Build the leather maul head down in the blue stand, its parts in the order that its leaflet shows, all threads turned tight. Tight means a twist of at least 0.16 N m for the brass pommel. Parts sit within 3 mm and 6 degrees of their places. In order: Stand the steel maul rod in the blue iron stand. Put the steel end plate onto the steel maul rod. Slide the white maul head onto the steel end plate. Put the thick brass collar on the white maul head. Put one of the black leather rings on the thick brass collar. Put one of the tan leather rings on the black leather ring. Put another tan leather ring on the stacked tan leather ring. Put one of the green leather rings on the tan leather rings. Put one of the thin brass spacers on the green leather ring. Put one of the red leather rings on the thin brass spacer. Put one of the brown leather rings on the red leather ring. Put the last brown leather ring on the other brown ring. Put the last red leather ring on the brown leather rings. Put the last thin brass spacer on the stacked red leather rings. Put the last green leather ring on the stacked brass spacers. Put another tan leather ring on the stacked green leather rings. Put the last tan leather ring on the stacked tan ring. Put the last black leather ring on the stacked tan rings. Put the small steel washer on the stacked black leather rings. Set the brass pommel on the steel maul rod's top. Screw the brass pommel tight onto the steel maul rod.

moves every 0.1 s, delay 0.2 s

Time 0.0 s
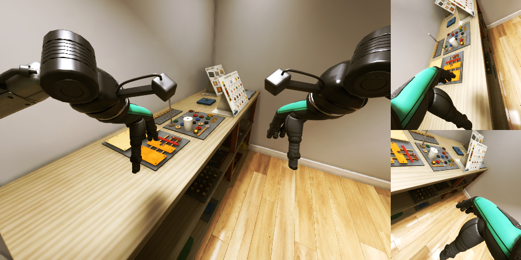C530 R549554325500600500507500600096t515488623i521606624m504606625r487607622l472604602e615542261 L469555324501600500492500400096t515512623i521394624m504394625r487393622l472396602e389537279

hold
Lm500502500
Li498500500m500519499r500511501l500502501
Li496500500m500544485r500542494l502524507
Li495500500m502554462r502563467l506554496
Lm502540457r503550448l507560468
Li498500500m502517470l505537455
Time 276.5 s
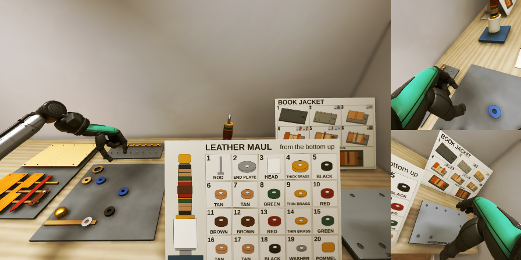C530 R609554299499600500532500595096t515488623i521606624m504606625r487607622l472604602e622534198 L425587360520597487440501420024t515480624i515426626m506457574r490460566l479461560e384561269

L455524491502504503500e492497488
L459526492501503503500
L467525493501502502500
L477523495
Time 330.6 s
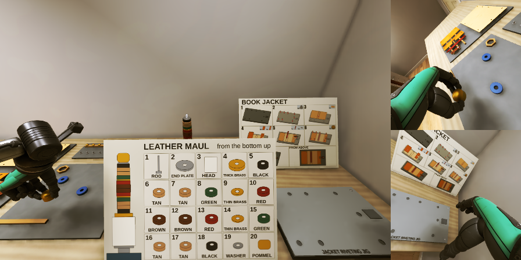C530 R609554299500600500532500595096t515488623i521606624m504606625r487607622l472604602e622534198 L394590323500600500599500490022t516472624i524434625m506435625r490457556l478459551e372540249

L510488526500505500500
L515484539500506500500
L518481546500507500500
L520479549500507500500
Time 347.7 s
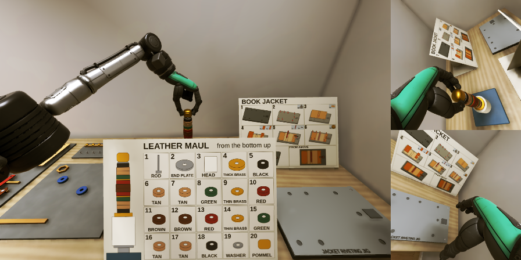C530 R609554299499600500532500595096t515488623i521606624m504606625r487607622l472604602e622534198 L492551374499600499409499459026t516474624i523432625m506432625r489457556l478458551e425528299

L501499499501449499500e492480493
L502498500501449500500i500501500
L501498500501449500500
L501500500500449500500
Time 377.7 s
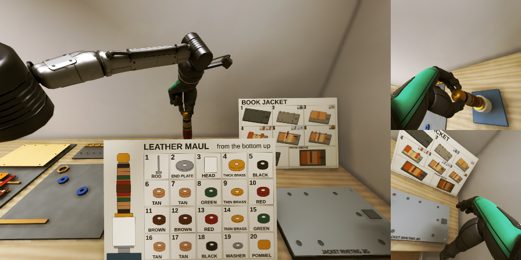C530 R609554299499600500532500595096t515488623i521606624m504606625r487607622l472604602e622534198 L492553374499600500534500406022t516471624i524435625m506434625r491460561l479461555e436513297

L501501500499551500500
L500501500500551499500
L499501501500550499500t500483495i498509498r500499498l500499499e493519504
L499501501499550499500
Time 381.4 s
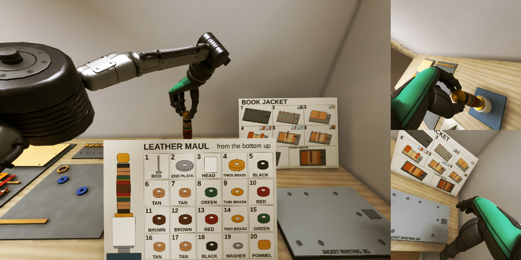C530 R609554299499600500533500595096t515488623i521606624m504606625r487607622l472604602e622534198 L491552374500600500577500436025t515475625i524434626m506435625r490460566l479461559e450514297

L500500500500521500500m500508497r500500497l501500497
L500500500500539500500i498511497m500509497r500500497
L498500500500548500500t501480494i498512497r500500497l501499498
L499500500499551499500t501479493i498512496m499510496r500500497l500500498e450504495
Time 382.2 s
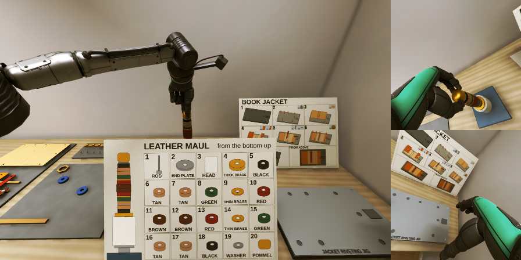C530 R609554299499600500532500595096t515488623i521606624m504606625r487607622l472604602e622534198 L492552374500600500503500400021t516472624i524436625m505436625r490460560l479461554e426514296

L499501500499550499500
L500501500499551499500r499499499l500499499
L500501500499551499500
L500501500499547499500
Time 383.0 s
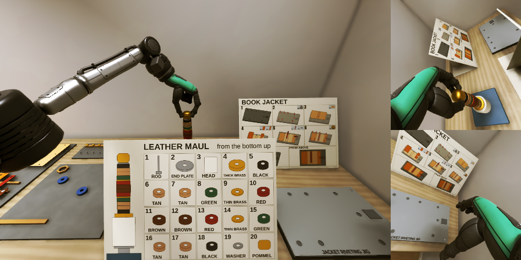C530 R609554299499600500533500595096t515488623i521606624m504606625r487607622l472604602e622534198 L491552374501600500403501477021t515472624i524436625m505436625r490457556l478458551e431528301

hold
Lt501483495i499509497m500507497
L500501501500496500500t500494498i500503499m500502499
L499501501501479501500t500501500i500499500m500499500e476497495
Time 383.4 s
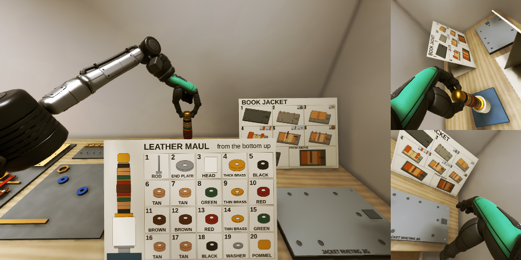C530 R609554299499600500533500595096t515488623i521606624m504606625r487607622l472604602e622534198 L492552374500600500402500478021t515472624i524436625m505435625r490457556l478458551e431528301

L499501500501460501500t500501500i500499500m500499500
L499501499500451500500t501501500i500498500m500498500e468483487
L500498500501450499500t501501500i499498500m500498500
L501498500501449500500t501501500
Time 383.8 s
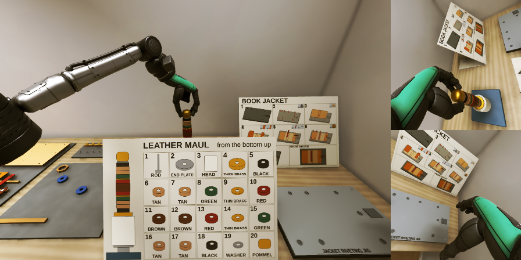C530 R609553299500600500532500595096t515488623i521606624m504606625r487607622l472604602e622534198 L491552374499600500423499436026t514475624i525434625m505433625r490457556l478458551e420524297

L501500499501449500500i500499500
L501499500501449500500
L500499501500449500500e530481500
L500498500500449500500i500499500r500502502l500501502
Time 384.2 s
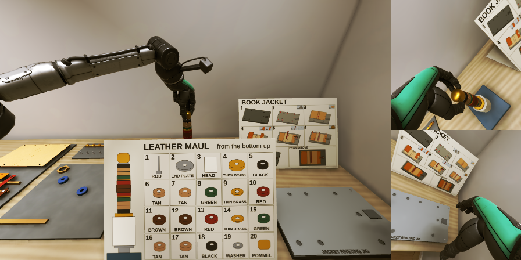C530 R609554299499600500533500595096t515488623i521606624m504606625r487607622l472604602e622534198 L491553374500600500486500401028t515475624i524432625m505432625r490457556l478458551e422516295

L500497500501449500500m500499500r500501504l500501503
L501498499501449501500r500501503
L501499499500452501500m501499500r500503504l501502503e558504502
L501500499499469500500r500502503l501502503
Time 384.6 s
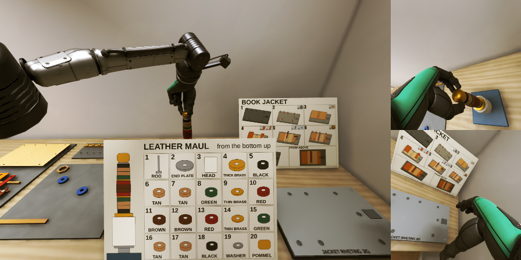C530 R609554299500600500533500595096t515488623i521606624m504606625r487607622l472604602e622534198 L491552374500600501557501418029t515476624i524431625m505431625r490458559l478459553e440512297

Lr500501503
Lr500500502l500500502
Lr500500502
Lr500500502l500500502
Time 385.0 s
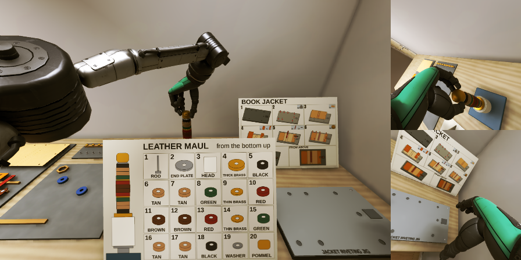C530 R609554299499600500532500595096t515488623i521606624m504606625r487607622l472604602e622534198 L491552374500600500577500436030t515476624i524431625m506431625r490460562l478461556e450513297

Lr500500502
L502500499t500496500i500505500m500504500r500500502l501500502
hold
Lt500496500i500505500m500504500
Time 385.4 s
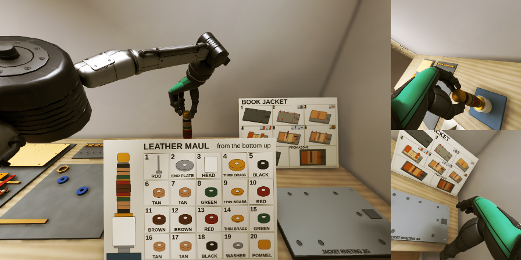C530 R609554299499600500532500595096t515488623i521606624m504606625r487607622l472604602e622534198 L491552374500600500577500436029t515475624i524431625m506431625r490460565l478461558e451513297

L500499500500501500500t499500500i499501500m499500500
Lt500491498i499504499m500503499r500499499l500500499
Lt501482495i498508497m500507497r500500497l500500497
L500500500500508500500t502477493i498512496m500510496
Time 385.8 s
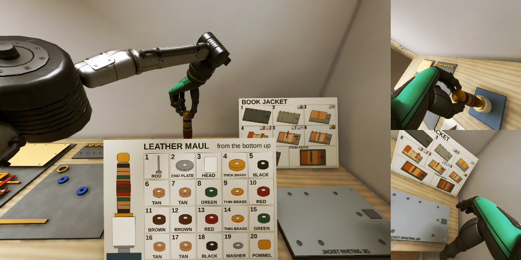C530 R609554299499600500533500595096t515488623i521606624m504606625r487607622l472604602e622534198 L492552374500600500576500435024t515473624i524434626m506434625r490460566l479461559e451513297

L500500500500521500500r500500497l501500497
L499500499500530500500i499513496m499511496r500500497
L499500499500533500500r500500497l501499498e463495497
L500500500500533500500r500500497l500500498
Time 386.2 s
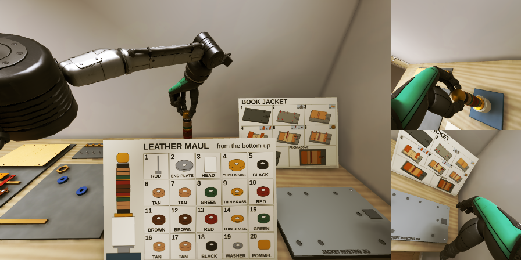C530 R609554299499600500532500595096t515488623i521606624m504606625r487607622l472604602e622534198 L492553374500600500557500418021t515471624i524435625m506435625r490460562l479461556e441512297

L500500500500533500500
L500500500499533499500i497511497r500499497l500500498
L500500500499533499500
L499501500500534500500e477509498
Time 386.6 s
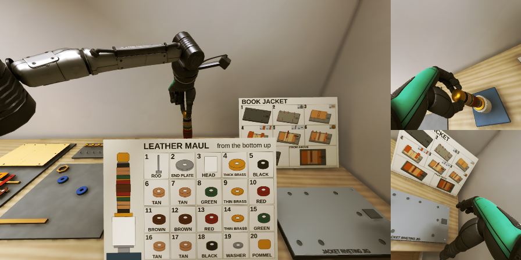C530 R609554299499600500532500595096t515488623i521606624m504606625r487607622l472604602e622534198 L492552374500600500512500401021t515472624i524436625m505435625r490460559l479460553e428513295

L499501500500534500500t502478493m501509497r499499499l500499499
L500501500500533500500
L500501500500533500500
L500501500499533500500t501478493i499512496r500499499l500499499
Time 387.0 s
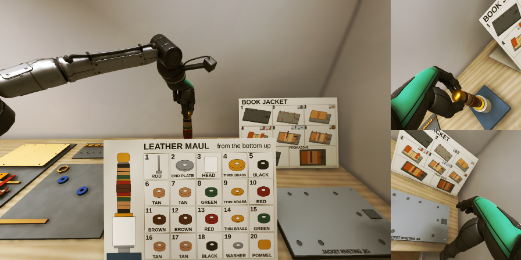C530 R609554299499600500532500595096t515488623i521606624m504606625r487607622l472604602e622534198 L492552374499600500464500407021t516472624i523435625m506435625r490459557l478459552e420518295

L500502500499533500500
L500502500499534500500e507511505
L500502500499534500500t498478493r500499500
L501502499500534500500
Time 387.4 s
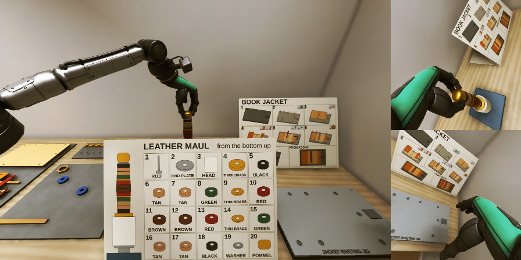C530 R609554299499600500532500595096t515488623i521606624m504606625r487607622l472604602e622534198 L492552374500600500424500434021t519472624i524435625m506436625r490458556l478458551e420524297

R500500500 L500500500500500500500t493478492i498513496
hold
hold
hold
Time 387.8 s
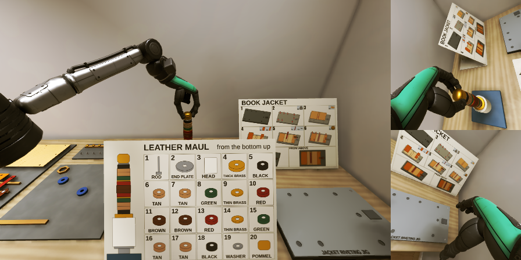C529 R609554300499600500533500595096t515488623i521606624m504606625r487607622l472604602e622534198 L492553374500600500417500444021t518471624i524435625m506436625r490457556l478458551e421526298

hold
L500500500500501500500t494479493
L500500499500504500500
L500500499500507500500
L501500500500509500500
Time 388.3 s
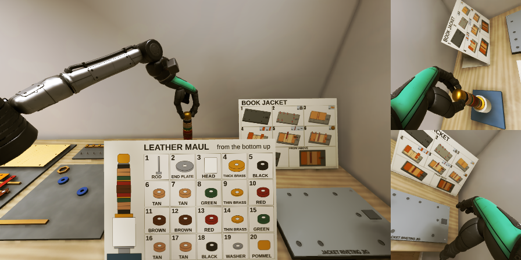C529 R609554300499600500533500595096t515488623i521606624m504606625r487607622l472604602e622534198 L491553374500600500416500445021t518472624i524435625m506436625r490457556l478458551e421526298

L501500500500509500500
L500500500500499500500t493479493i499512497m500508497
hold
Lt492478493
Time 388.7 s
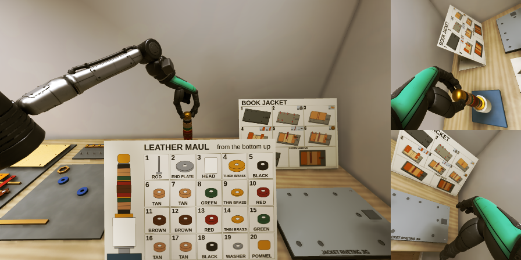C529 R609554300499600500533500595096t515488623i521606624m504606625r487607622l472604602e622534198 L492553374500600500413500451021t518472624i524435625m506436625r490457556l478458551e423527299

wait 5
Lt492479492
hold
Lt496481494i498510497m500507497
Lt496491498i499505499m500503499
L500499499t500501500i500499500m500499500
hold
Lt500501500i500498500m500498500
Lt499501500i500498500m500498500
